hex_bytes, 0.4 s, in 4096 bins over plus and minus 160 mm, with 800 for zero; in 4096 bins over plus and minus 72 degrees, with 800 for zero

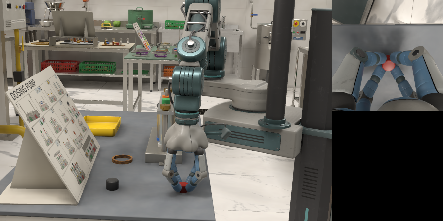R 57 441 1039, 0 100 -1, -73 0 -68, 19, tips 0 -17 156, 19 0 156, 0 21 157, -19 0 156. Base. Camera 463, 1 24 97, 100 -3 0

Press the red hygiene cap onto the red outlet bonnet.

800802752800800800F9C800800800800800800800800800800800800800800800
